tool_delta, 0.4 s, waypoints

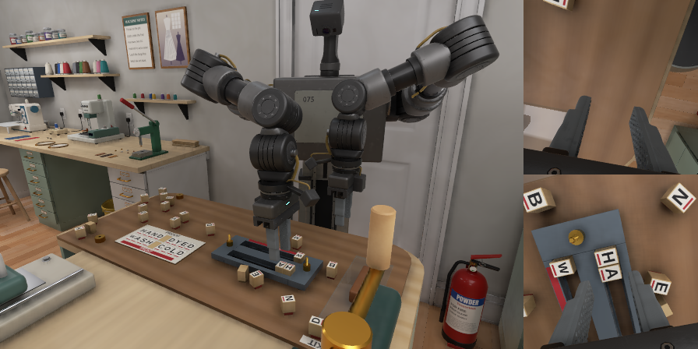R 31 356 596, 5 100 -4, -53 0 -85, 36. L 195 346 729, 1 100 1, 53 -1 85, 40. Base. Camera 433, -1 30 95, 100 2 0

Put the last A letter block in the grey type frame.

R500500481501493500500 L500500500 B500500500
